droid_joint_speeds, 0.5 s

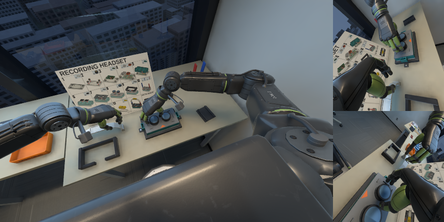R joints 61 42 -80 107 89 -56 -40, 384 -62 87, 1 0 -100, -10 99 -1, 55, tips 15 11 124, 24 82 125, 6 82 126, -10 41 65, -22 40 58. L joints 71 57 -88 124 67 -47 10, 388 117 133, 0 0 -100, -50 86 0, 26, tips 15 -26 124, 24 -68 125, 6 -67 125, -10 -40 66, -21 -39 60. Torso joints 447. Base. Head -20 58. Camera 88 -23 622, 50 -18 -85, -34 -94 0

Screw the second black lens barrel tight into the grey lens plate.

[0.20, -0.59, -0.10, -0.75, 0.52, -1.12, -1.90, 0.42, 0.000, 0.000, 0.000, 0.000, 0.000, 0.000, 0.000, 0.000, 0.000, 0.000, -0.002, 0.000, 0.001, 0.000, 0.003, -0.01, 0.00, 0.00, 0.00, -0.01, 0.01, 0.00, 0.72, 0.000, 0.000, 0.000, 0.000, 0.000, 0.000, 0.000, 0.000, 0.000, 0.000, 0.000, 0.000, 0.000, 0.000, 0.000, 0.004, 0.000, 0.000, 0.000, 0.00, 0.00]
